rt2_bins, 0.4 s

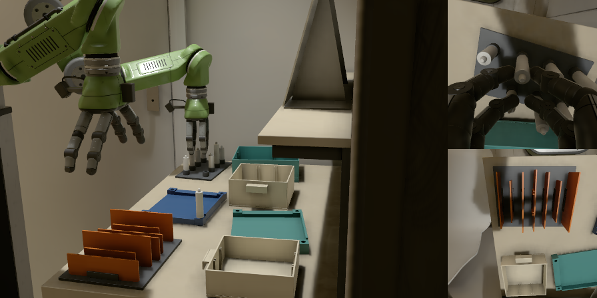R 391 -240 205, 0 0 -100, 0 100 0, 126, tips 18 -101 127, 18 102 129, -18 102 129, -18 -102 129. L 373 365 71, 0 0 -100, -15 99 0, 14, tips 18 14 147, 18 -15 147, -18 -11 147, -18 11 147. Base. Camera 794 -1053 447, -23 94 -25, 97 23 -2

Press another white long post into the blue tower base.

0 128 128 128 128 128 128 0 128 128 128 128 128 128 128 128 128 128 128 128 128 128 128 128 128 128 247 128 123 126 128 136 126 128 135 126 128 121 126 128 128 128
